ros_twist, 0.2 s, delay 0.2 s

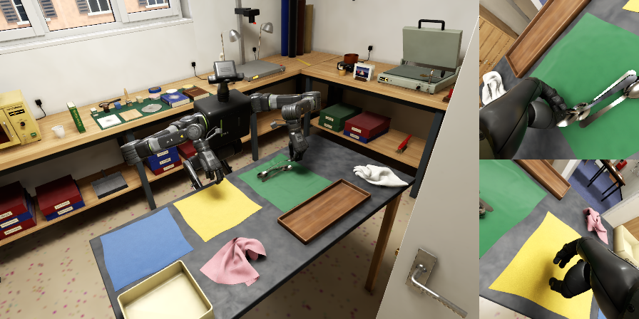R 411 -297 82, -9 0 -100, 100 0 -9, 26, tips 15 26 124, 23 67 125, 6 67 125, -10 40 66, -21 39 60. L 511 74 75, -31 5 -95, -94 14 32, 0, tips 15 -43 124, 23 -54 125, 6 -55 124, -10 -43 56, -22 -42 51. Base. Camera 1325 -757 823, -71 46 -54, 58 81 -8

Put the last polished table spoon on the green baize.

right_twist: {linear: {x: 0.000, y: 0.000, z: 0.000}, angular: {x: 0.00, y: 0.00, z: 0.00}}
right_gripper: {position: 0.026}
right_thumb: {thumb_x: 0.000, thumb_y: 0.000, thumb_z: 0.000}
right_index: {index_x: 0.000, index_y: 0.000, index_z: 0.000}
right_middle: {middle_x: 0.000, middle_y: 0.000, middle_z: 0.000}
right_ring: {ring_x: 0.000, ring_y: 0.000, ring_z: 0.000}
right_little: {little_x: 0.000, little_y: 0.000, little_z: 0.000}
left_twist: {linear: {x: -0.001, y: -0.013, z: -0.042}, angular: {x: 0.01, y: 0.00, z: 0.03}}
left_gripper: {position: 0.000}
left_thumb: {thumb_x: 0.000, thumb_y: 0.000, thumb_z: 0.000}
left_index: {index_x: 0.000, index_y: 0.000, index_z: 0.000}
left_middle: {middle_x: 0.000, middle_y: 0.000, middle_z: 0.000}
left_ring: {ring_x: 0.000, ring_y: 0.000, ring_z: 0.000}
left_little: {little_x: 0.000, little_y: 0.000, little_z: 0.000}
cmd_vel: {linear: {x: 0.000, y: 0.000}, angular: {z: 0.00}}
